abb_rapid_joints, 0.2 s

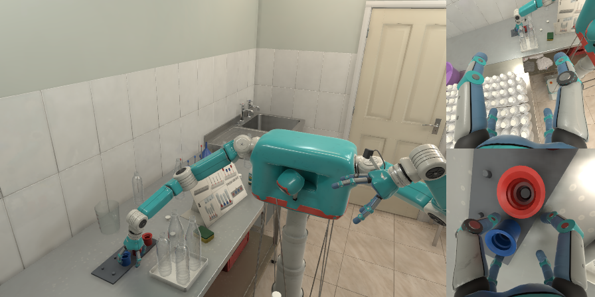R joints 37 51 -34 44 55 -68 -76, 496 -610 40, 9 -19 -98, 36 92 -15, 86, tips 0 -50 123, 49 0 123, 0 49 123, -49 0 123. L joints 73 62 -21 88 -60 96 -92, 457 227 577, 7 -74 -67, -86 -39 34, 126, tips 0 73 123, 73 0 123, 0 -73 123, -73 0 123. Torso joints 609. Base. Camera 1295 246 1041, -82 -42 -39, -46 89 1
T_ROB_R: MoveAbsJ [36.7,51.4,-33.8,44.3,54.8,-67.9,-75.7], vmax, fine, tool0;
T_ROB_R: g_MoveTo 85.6;
T_ROB_R: Set_thumb [0.0,-49.7,123.4];
T_ROB_R: Set_index [49.4,0.0,123.2];
T_ROB_R: Set_middle [0.0,49.3,123.3];
T_ROB_R: Set_ring [-49.4,0.0,123.4];
T_ROB_L: MoveAbsJ [73.2,62.2,-20.9,87.7,-59.7,95.5,-92.4], vmax, fine, tool0;
T_ROB_L: g_MoveTo 126.1;
T_ROB_L: Set_thumb [0.0,72.7,123.1];
T_ROB_L: Set_index [72.8,0.0,123.1];
T_ROB_L: Set_middle [0.0,-72.8,123.1];
T_ROB_L: Set_ring [-72.8,0.0,123.1];
Set_torso [609.2];
Set_base [0.0,0.0,0.0];

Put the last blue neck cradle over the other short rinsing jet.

T_ROB_R: MoveAbsJ [36.5,51.5,-33.7,44.5,54.8,-67.9,-75.7], vmax, fine, tool0;
T_ROB_R: g_MoveTo 86.1;
T_ROB_R: Set_thumb [0.0,-50.2,123.4];
T_ROB_R: Set_middle [0.0,50.1,123.3];
T_ROB_R: Set_ring [-49.8,0.0,123.4];
